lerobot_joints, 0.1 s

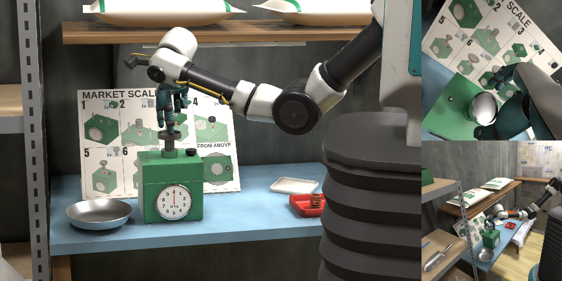R joints 37 12 71 -21 -90 54, 572 -400 225, -5 1 -100, 45 -89 -3, 71, tips 14 4 125, 24 89 126, 6 90 125, -10 40 62, -21 39 58. Torso joints 433. Base. Camera 62 1148 620, 24 -94 -26, -97 -25 1
{"j1.pos": 37.0, "j2.pos": 11.6, "j3.pos": 71.4, "j4.pos": -20.6, "j5.pos": -89.9, "j6.pos": 53.7, "grip.pos": 74, "thumb_x.pos": 14.5, "thumb_y.pos": 3.6, "thumb_z.pos": 124.6, "index_x.pos": 24.0, "index_y.pos": 89.4, "index_z.pos": 125.6, "middle_x.pos": 6.1, "middle_y.pos": 89.7, "middle_z.pos": 125.3, "ring_x.pos": -9.9, "ring_y.pos": 39.9, "ring_z.pos": 62.4, "little_x.pos": -21.2, "little_y.pos": 39.4, "little_z.pos": 58.1, "t1.pos": 432.9, "forward.pos": 0.0, "left.pos": 0.0, "turn_left.pos": 0.0}

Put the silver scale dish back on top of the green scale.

{"j1.pos": 37.3, "j2.pos": 11.7, "j3.pos": 71.5, "j4.pos": -20.5, "j5.pos": -90.3, "j6.pos": 53.5, "grip.pos": 74, "thumb_x.pos": 14.5, "thumb_y.pos": 3.8, "thumb_z.pos": 124.7, "index_x.pos": 23.9, "index_y.pos": 90.1, "index_z.pos": 125.8, "middle_x.pos": 6.1, "middle_y.pos": 90.5, "middle_z.pos": 125.3, "ring_x.pos": -9.9, "ring_y.pos": 39.9, "ring_z.pos": 65.2, "little_x.pos": -20.8, "little_y.pos": 39.6, "little_z.pos": 59.4, "t1.pos": 432.9, "forward.pos": 0.0, "left.pos": 0.0, "turn_left.pos": 0.0}
